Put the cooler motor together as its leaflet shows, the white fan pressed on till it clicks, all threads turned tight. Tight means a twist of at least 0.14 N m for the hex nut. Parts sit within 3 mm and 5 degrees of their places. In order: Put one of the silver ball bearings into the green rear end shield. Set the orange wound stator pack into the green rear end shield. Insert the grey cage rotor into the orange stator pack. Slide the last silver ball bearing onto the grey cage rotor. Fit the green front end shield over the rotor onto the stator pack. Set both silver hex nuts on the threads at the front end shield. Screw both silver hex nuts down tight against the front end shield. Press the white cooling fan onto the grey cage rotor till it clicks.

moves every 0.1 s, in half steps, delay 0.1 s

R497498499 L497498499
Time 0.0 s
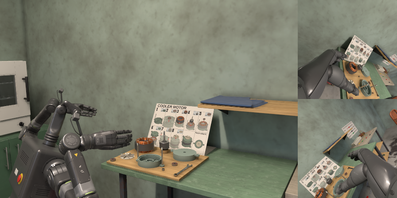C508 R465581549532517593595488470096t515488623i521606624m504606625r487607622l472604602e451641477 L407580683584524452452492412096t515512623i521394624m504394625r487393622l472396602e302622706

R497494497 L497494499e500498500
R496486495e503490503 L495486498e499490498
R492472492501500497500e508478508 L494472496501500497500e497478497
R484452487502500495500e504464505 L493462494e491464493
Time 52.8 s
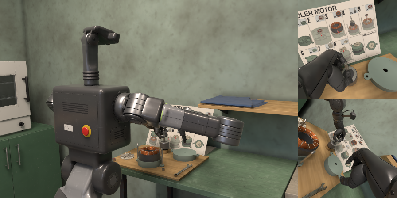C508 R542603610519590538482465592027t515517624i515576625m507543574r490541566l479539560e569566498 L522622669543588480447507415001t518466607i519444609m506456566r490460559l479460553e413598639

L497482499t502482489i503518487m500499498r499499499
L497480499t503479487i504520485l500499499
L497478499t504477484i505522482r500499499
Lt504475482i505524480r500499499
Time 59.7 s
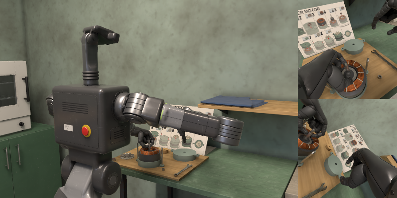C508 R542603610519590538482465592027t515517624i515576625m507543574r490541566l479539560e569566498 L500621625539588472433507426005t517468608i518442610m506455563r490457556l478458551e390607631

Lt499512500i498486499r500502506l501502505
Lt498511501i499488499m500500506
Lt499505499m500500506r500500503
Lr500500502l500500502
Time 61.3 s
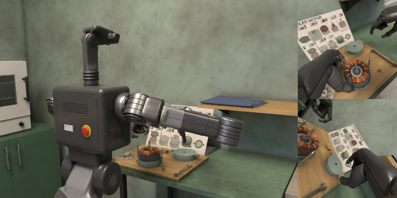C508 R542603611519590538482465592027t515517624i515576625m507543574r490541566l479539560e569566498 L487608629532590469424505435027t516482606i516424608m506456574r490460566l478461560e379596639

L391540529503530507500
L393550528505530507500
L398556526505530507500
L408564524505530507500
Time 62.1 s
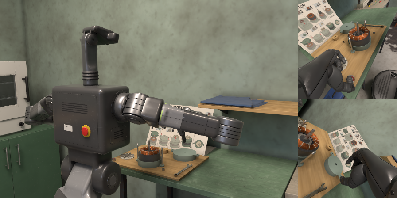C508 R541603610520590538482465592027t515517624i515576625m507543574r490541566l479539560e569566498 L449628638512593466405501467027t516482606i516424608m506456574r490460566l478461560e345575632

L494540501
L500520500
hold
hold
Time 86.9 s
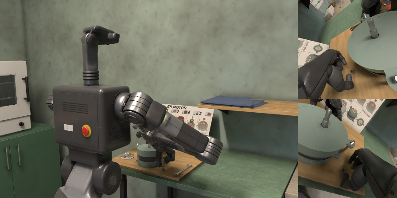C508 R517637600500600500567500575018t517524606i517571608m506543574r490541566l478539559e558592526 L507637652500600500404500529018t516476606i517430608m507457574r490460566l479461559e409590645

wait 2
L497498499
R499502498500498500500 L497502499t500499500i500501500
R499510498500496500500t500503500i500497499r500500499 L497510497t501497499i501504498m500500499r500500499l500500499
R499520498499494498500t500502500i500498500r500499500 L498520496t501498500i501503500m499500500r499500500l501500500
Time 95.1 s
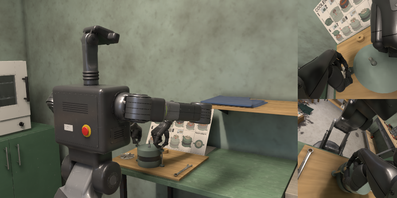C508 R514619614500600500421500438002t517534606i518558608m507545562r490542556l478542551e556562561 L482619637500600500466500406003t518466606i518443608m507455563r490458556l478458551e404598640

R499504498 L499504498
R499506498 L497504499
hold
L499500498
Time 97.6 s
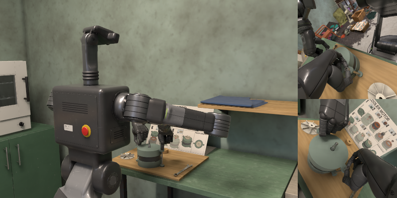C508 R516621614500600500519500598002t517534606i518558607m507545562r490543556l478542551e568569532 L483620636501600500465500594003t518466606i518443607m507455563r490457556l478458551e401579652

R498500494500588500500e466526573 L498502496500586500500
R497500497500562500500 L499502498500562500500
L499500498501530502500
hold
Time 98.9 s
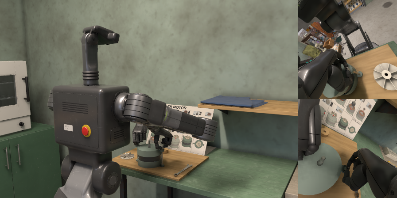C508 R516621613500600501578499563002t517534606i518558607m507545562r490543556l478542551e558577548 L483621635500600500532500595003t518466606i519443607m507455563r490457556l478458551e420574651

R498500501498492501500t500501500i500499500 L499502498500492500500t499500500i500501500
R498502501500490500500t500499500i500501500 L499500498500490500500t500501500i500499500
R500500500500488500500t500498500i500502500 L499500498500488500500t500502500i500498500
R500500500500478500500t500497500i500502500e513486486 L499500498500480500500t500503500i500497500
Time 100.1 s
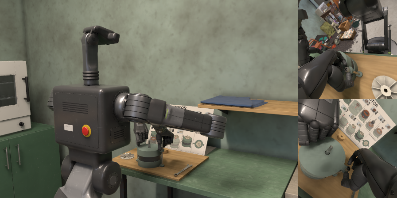C508 R516621614500600500534500594012t517527607i517566607m507544572r490540563l478539557e566571537 L484621636500600501479499598013t518473606i517434608m507456572r490460562l478460556e407576652

R497496499500398500500r500500502e523436466 L496496502499400498500r500500502
R498496501501406502500r500500502l500500501 L498498501499406498500r500500502l501500501
R499496503501412502500 L498498501499412498500
R499498503501416502500 L497500499499416498500l501500501
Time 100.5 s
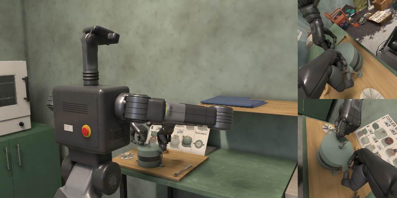C508 R516621614501600499469501595011t517528606i517566607m507543574r490540565l479539559e570560529 L483621636500600500423499564013t518473606i518434608m507457574r490460565l478460558e390578652

R499498503502416499500 L497498499500416500500
R498498501502414499500 L497498499500414500500
R496498500500410500500e485528541 L497498499500410500500
R495496498500400500500 L496498500500402500500e507540482
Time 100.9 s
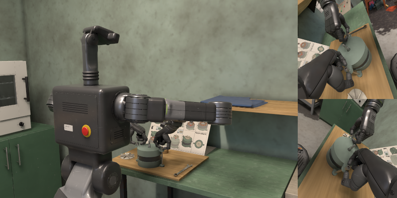C508 R516621615501600500423501564011t517528606i517566607m507543574r490540566l478539559e570558533 L483621637500600500401500514013t518473606i518434608m507457574r490460566l479460559e382579650

R494498496500390500500 L497498499500390500500
R495498498500382500500 L498498501502382499500
R495498498500384500500 L497496499502384499500
R497498497500420500500 L497496499502418499500
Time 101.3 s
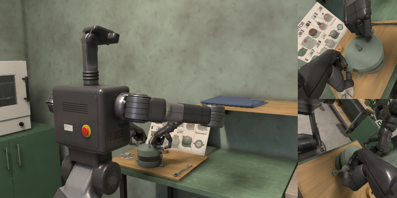C508 R515621614500600500400500500011t517528606i517566607m507543574r490540566l478539559e564563546 L482621637500600500415500448013t518473606i518434608m507457574r490460566l479460559e387588646

R498498496499462498500
R500498496499490498500 L497498499501490502500
hold
L499498498
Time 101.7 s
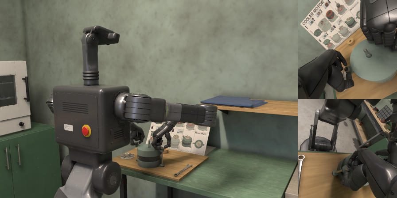C508 R515621614500600500406500465011t517528606i517566607m507543574r490540566l478539559e560563555 L482621637501600500439501421013t518473606i518434608m507457574r490460566l479460559e395593644

R500500500500482500500e492492517 L499500498500480500500
R499500498500440500500 L499500498500440500500
R498498496500422500500 L498500496500422500500e577530476
R497496497500444500500 L498498496500444500500
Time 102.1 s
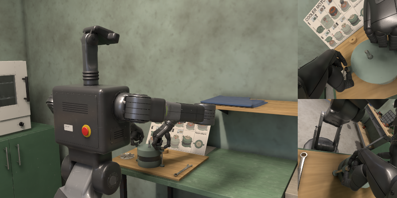C508 R515621614500600500412500452011t517528606i517566607m507543574r490540566l478539559e558562558 L482621637501600500451500413013t518473606i518434608m507457574r490460566l479460559e399595643

R499498498
hold
hold
R497498499499502498500t501505500i501495500 L499498498501502502500t500495500i501505500
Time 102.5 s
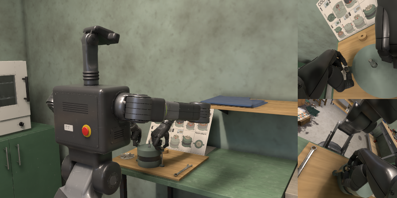C508 R515621614500600500427500432011t517528606i517566607m507543574r490540566l478539559e555562563 L482621636501600500474500403013t518473606i518434608m507457574r490460566l479460559e406598640

R497498499500504500500 L500498500501504502500
R499498498500506500500i500495500 L500498500500506500500i501505500
R499498498500506500500t500502500i500495500 L500498500500506500500t500498500i500505500
R499498498500506500500t500496500 L499498498500506500500i500505500
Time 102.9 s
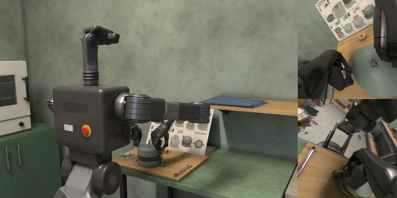C508 R514621614500600500426500433005t518532606i518561608m507543574r490540566l478539559e555562563 L482621637500600500472500404006t518468606i519439608m507457574r490460566l479460559e406597641

R497498499500510500500t500496500i501495500 L499498498500510500500t500503500i500505500
R499498498500536500500t500501499i500498499 L500498500500536500500t500501500i500501500
R500498500500566500500t500507498i501495497m500500498r500500498l501500498e532504452 L500498500500566500500t500496498i501504497m500500499r500500499l500500499
R503498501500586500500t501511496i502492495m500500497r500500497 L499498498500584500500t501491496i502507495m500500497r500500497l500500497
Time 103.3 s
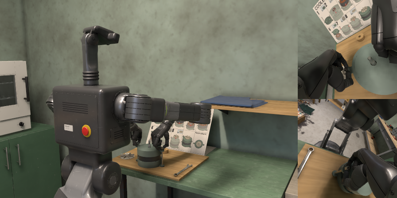C508 R514621614500600500419500441005t518530606i519557608m507543574r490540566l478539559e556562561 L482621637500600500463500407005t518469606i518442608m507457574r490460566l479460559e403596642

R503498501502588499500t501510496i502491495m500500497l501500497e540498431 L501498497499588498500t501489495i502509494
R502496499503588501500t502510496i502490495m500500497r500500497 L501498497499590498500m500500497r500500497
R502496499503590501500m500500497r500500497l500500498 L501496497499590498500t501490496i502510495m500500497r500500497l501499498
R501496497501590502500m500500497r500500497l500500498e531490430 L501496497499590498500m500500497l501499498
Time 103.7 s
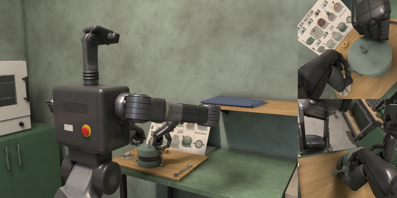C508 R515621615501600500400501493001t517534606i520557607m507543570r490540562l479539556e563563548 L482621637499600500419500442001t518466605i519443607m507457571r490460563l479460556e389589646

R501498497501590502500t502510495i500490494m500500497r500500497l500500498 L503496497499590498500m500500497r500500497l500499498
R501498497501590502500 L503496497499590498500i499510495m500500497l500500498
R501496497501590502500m500500497r500501497l500501498 L503496497499590498500m500500497r500499497l500500498
R501496497501588502500 L500496496500588500500
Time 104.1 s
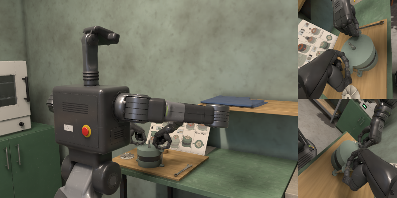C508 R515621615500600500414500550001t517534606i520556608m507544567r491540559l479539554e569560535 L483621637500600500400500497000t517466606i522444607m507456567r490460559l479459554e382582649

R498496496501586502500e504516468 L500498496500586500500m500499497r500499498l500499498
R498496496500586500500m500501498r499501499l500501499e497544473 L500498496500588500500
R501496497500588500500 L500498496500590500500
R501496497500592500500 L500496496500590500500t503490495m500499499r500499499
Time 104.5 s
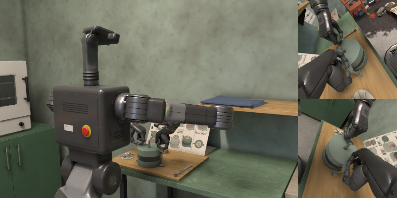C508 R516621614500600500454500589001t517534606i520557608m507544564r490541557l478541552e570562528 L483621637500600500414499551001t517466606i522444608m507456563r490459557l478459551e387578652

R501496497500592500500r500501499l500501499 L499498494500590500500
R498496496500592500500 L498498494500590500500
R498496496500586500500 L498498494500586500500
R499496498502562499500 L498496496500560500500
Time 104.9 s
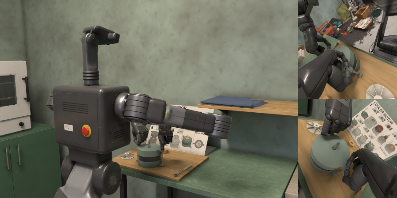C508 R516621614500600500512500599001t517534606i520557608m507545563r490542556l478542551e567570531 L483621636500600500457500590002t518466606i522444608m507455562r490458556l478458551e400578652

L498496496500530500500
R499496498499508498500
hold
hold
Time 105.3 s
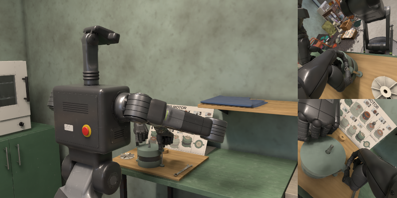C508 R516621614500600501538499593001t517534606i520556608m507545563r490542556l478542551e565575535 L483621636500600500484500599002t518466606i522444608m507455562r490458556l478458551e407577652

Lt503490494r499499499
hold
R499494498
hold
hold
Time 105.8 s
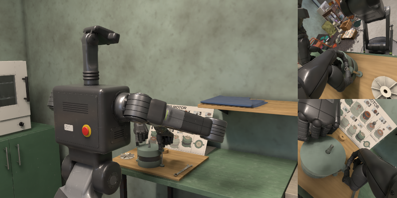C508 R516621614500600500538500593001t517534606i520556608m507545563r490542556l478542551e565575536 L484621636500600500483500599002t518466606i522444608m507455562r490457556l478458551e408577652

R499494498500534500500e488506529 L497498497500532500500e527488502
R498494496500564500500 L497498497500562500500
R497494497500578500500 L497496497500576500500
R497494497500566500500 L497496497502566499500
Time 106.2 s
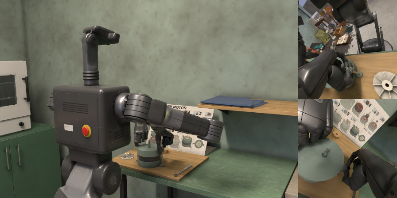C508 R516621614500600500560500580001t518534606i520557608m507545563r490542556l478542551e562576540 L483621636500600499508501600002t519466606i522444608m507455562r489457556l478458551e412575652

R497494497500542500500 L497496497502542499500
hold
hold
Rt503510495r500501500 L497496499500500500500
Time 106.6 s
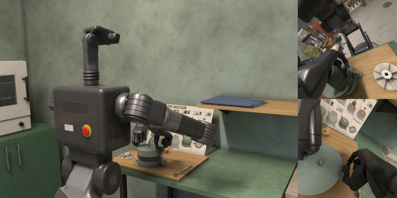C508 R516621613500600500578500563001t517534606i520557608m507545563r490542556l478542551e557581547 L483621635500600500533500595002t519466606i522444608m507455562r489457556l478458551e419574651

Lt503490495
hold
Rt501505497i500495497 L497498499500498500500t501495498i499506497
R500496500500496500500t499500500i500499500r500499500 L497498499500494500500t499500500i500501500
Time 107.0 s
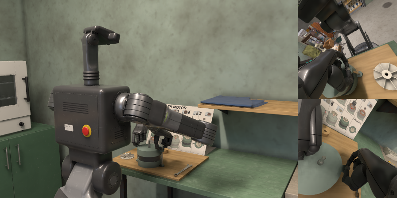C508 R516621613500600500577500563001t518534606i520557608m507545563r490543556l478542551e557581547 L483621635500600500533500595002t520466606i522444608m507455562r489457556l478458551e420574651

R500496500500492500500t499499500i500501500 L497498499500490500500t499501500i500499500
R500496500500490500500t500498500i501501500 L497498499502488499500t500502499i501499499
R500498500499468498500t500498499i500502499e521478478 L497498499502468499500t501502499i501498499
R500498500499430498500t500497499i500503499 L500498500502430499500t501503500i501497500
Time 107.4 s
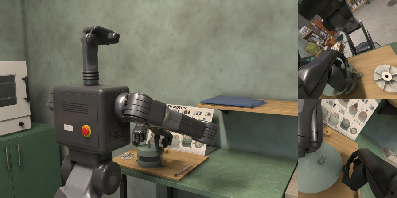C508 R516621614500600500574500567004t518532607i520558609m507545563r490542556l478542551e558580546 L483621635500600500526500597005t519468606i522442608m507455562r489457556l478458551e418574651

R500498500499396498500t500493501i499508500m500499504r500499504l500498503 L500498500500398500500t499507501i498492500m500501504r500501504l501502502e411514510
R497498499500382500500t499493501i498506500m500500506l500499503 L498500501499384498500t498505500m500502507r500501503l501503503
R497498499501382502500t499497500m500500507r500499507l501498505 L499498503499384498500t499501500i497496500m500501508r500502506l500501504
R497498499501390502500t500502499m500500506r500499505l501500503e529440451 L499498503499390498500t499498500i497499500m500500507r500501504l500501503
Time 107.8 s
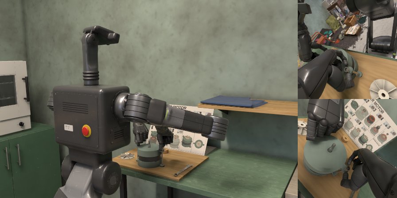C508 R516621614501600499518501598015t517525607i518565608m507544568r490541560l478541554e566572535 L483621636500600501463499593014t518474606i520434608m507456568r490459559l479461553e404576653

R498498501501398502500m500499505r500499504l500500503 L499496503499398498500
R499496503501406502500l500500502 L498498501499406498500m500500503r500500502l501500502
R499498503501410502500r500500502 L498498501499412498500r500500502l501500502
R498498501503414501500l500500501 L497498499500414500500r500500502
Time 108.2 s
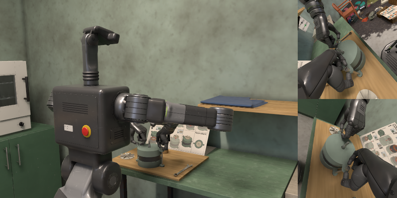C508 R516621614501600499454501589012t517527606i518566608m507543573r490540564l478540557e570562529 L483621637500600500414500551012t517472607i518434608m507456574r490459563l478461557e388578652

R497498499502412499500l500500501 L496498500500412500500r500500502l500500502
R496496500500410500500 L497498497500410500500r500500502e483524486
R495498498500402500500l501499502 L497498499500402500500l500500502
R495498498500390500500l501499501 L497498499500390500500
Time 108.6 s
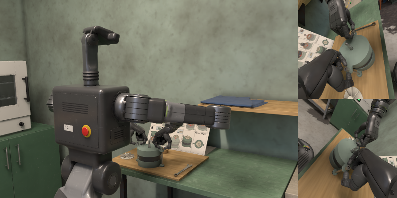C508 R516621615501600500413501549012t517528606i518566608m507543574r490540566l478540558e569561534 L483621637499600500400499495012t517472607i518434608m507456574r490459565l478461559e382580650

R495500498500382500500 L498498501502382499500
R495498498500382500500 L497498499502380499500
R497496497500410500500 L497496499502410499500
R498496496500452500500 L497496499502452499500
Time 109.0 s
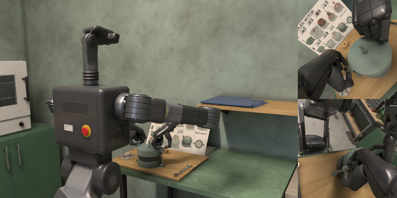C508 R515621614500600500403500477012t517528606i518566608m507543574r490540566l479539559e562565549 L482621637500600500430500429012t517472607i518434608m507456574r490459566l478461560e390590646

hold
L498498496501498502500
hold
hold
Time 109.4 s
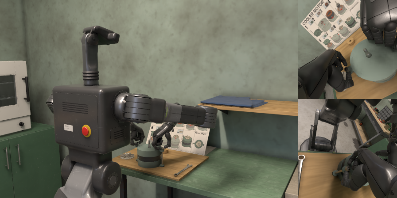C508 R515621614500600500406500465012t517528606i518566608m507543574r490540566l479539559e560565554 L482621637501600500439501421012t517472607i518434608m507456574r490459566l478461560e395593644

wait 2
R497500499
hold
R499500498
hold
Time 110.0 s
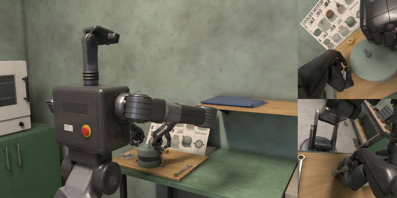C508 R515621614500600500406500465012t517528606i518566608m507543574r490540566l479539559e560565554 L482621637500600500439500421012t517472607i518434608m507456574r490459566l478461560e395593644

hold
hold
R499498498499456498500 L497500499500456500500
R497498497499420498500e461488562 L497500499500420500500
R496498500500426500500 L498498496500428500500
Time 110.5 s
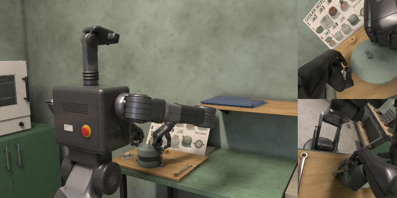C508 R515621614500600500413500451012t517528606i518566608m507543574r490540566l479539559e559565556 L482621637500600500452500412012t517472607i518434608m507456574r490459566l478461560e397594644

L499496498500464500500
hold
L498498496
hold
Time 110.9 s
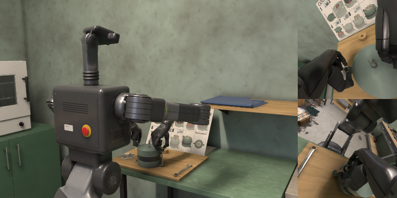C508 R515621614500600500427500432012t517528606i518566608m507543574r490540566l479539559e554563563 L482621637500600500474500403012t517472607i518434608m507456574r490459566l478461560e406598640

hold
Rt500503500i500497499 L500498500500502500500t500497500i500503500
R499498498500504500500t500505500i500495500 L500498500500504500500t500495500i500505500
Ri501495500 L499498498500506500500i500505500
R499498498500506500500t500503500i501495500m500501501 L499498498500506500500i500505500
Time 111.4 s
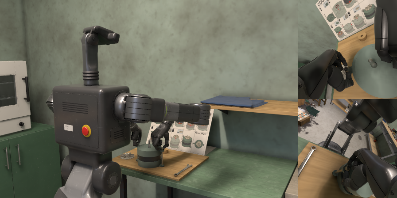C508 R515621614500600500426500432008t517530606i518563608m507543574r490540566l479539559e554563563 L482621637500600500473500404008t517470607i518437608m507456574r490459566l478461560e406598640

R499498498500506500500i501495500 L499498498500506500500t500499500i500505500
R499498498500510500500i500495500 L500498500502510499500t500504500i500505500
R499498498500536500500t500498500i500499500 L500498500502536499500i500503500
R500498500500566500500t501503498i501497497m500500498r500500499l500500499 L500498500500566500500t501497498i501503498m500500499r500500499l501500499e437468525
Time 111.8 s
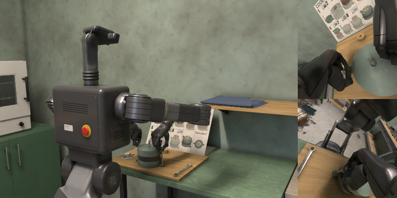C508 R514621614500600500423500436003t517533607i519558608m507544574r490540566l479539559e555564562 L482621637500600500469500405004t517468607i518442608m507456574r490459566l478461560e404597641

R500498500500584500500t501508496i501493495m500500497r500500497l500500497 L499498498500584500500t501491496i501507495m500500497r500500497l501500497
R500498500500588500500t501510495i502490494m500500497e540500431 L501498497500588500500t501488495i502509494
R502496499501590502500m500500497r500500497l501500497 L501498497499590498500m500500497r500500497l501500497
R502496499503590501500t501510496i502490495m500500497r500500497l501501498 L501496497499590498500t501490496i502510495m500500497r500500497l501499497
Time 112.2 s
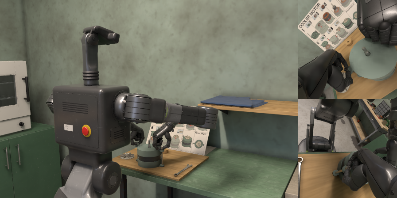C508 R515621614500600500402500479002t518534605i519557607m507544572r490540563l479539557e561565551 L482621637499600500428500430002t518467605i519443607m507456572r490460564l479461557e392591645

R502496499503590501500m500500497l501501498 L501496497499590498500m500500497
R502496499500590500500m500500497r500500497l500500498e526488433 L501496497500590500500m500500497r500500497l500500498
R502496499501590502500m500500497l500500498 L501498497500590500500m500500497l500500498
R501496497501588502500m500500497r500501497l500500498 L501498497499588498500m500500497r500499497l500500498
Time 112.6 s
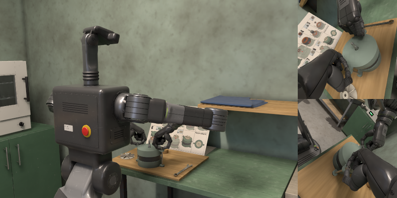C508 R515621615500600500407500537001t517534606i519557608m507544568r491540560l479540554e567564538 L483621637499600500402499482001t517466606i519443608m507456568r490460560l479460554e383583649

R501496497501588502500 L501498497499588498500
R501496497501586502500m500500497l500501498e506508467 L501498497500588500500m500500497r500499498l500499498
R501496497500588500500r499501499 L501498497500588500500
R501496497500588500500 L500498496500590500500
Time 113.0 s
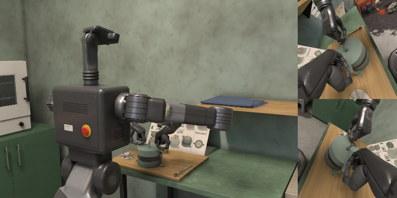C508 R516621614500600500442500582001t517534606i519557608m507544565r491541557l479540552e570562529 L483621637500600500408500539001t518466606i519443608m507456565r490459558l479460552e385578651

R501496497500592500500 L500496496500590500500m500499499r500499499l500499499
R499496498501590502500m500501499r500501499l500501500 L498496494500590500500
R499496498502592499500 L498496494500592500500
R499496498502588499500 L498498494500588500500
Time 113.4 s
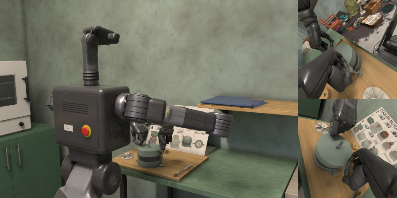C508 R516621614500600499497501600001t517534606i519557608m507544563r490542557l478541551e568569529 L484621636500600500444500583002t518466606i519443608m507455563r490458556l478459551e396578653

R499496498502562499500 L498496496500560500500
L498496496500528500500
hold
hold
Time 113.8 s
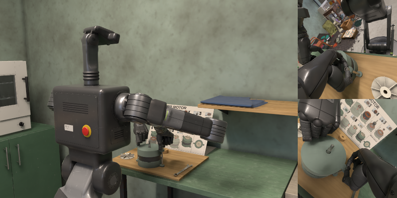C508 R516621614500600501538499593002t517534606i519557608m507545562r490542556l478542551e565575536 L483621636500600500483500598002t517466606i519443608m507455562r490458556l478459551e407577652

R500496500498532501500 L497498499500534500500e530488500
R499496498498564501500 L497498497500564500500
R499496498500578500500e461528567 L497498497500578500500
R498496496500566500500 L497498499500564500500
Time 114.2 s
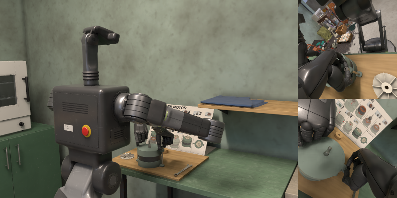C508 R516621614500600500554500584002t517534606i519557608m507545562r490542556l478542551e562577540 L483621635500600500503500600002t517466606i519443608m507455562r490458556l478459551e412575652

R497496499500542500500 L497496499500540500500
R497496499
L497496499502504499500
hold
